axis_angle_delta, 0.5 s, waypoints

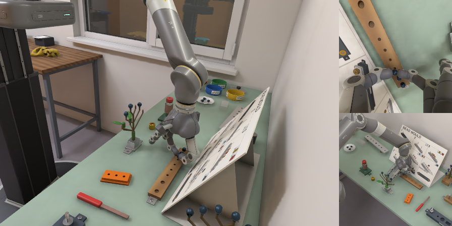R 691 -76 26, 0 0 -100, -82 58 0, 10, tips 0 -19 157, 30 114 166, 0 14 159, -30 114 165. Camera 796 -663 494, -22 86 -46, 95 29 9

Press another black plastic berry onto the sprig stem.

position: -3.4 5.9 6.7; rotation: -0.96 -0.27 -0.01 0.5; gripper: 0.0; thumb: 0.0 0.3 -0.1; index: 0.0 -1.5 0.9; middle: 0.0 -0.4 -0.2; ring: 0.0 -1.5 1.0
